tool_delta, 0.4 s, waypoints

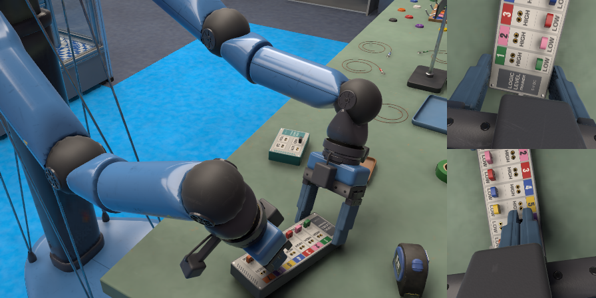R 70 537 473, 39 86 32, 64 0 -77, 5. L 161 564 563, -24 90 -37, -64 14 76, 71. Camera 592, -1 58 82, 100 1 0

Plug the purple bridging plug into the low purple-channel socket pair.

R495503508500500501495 L498501506501501502490
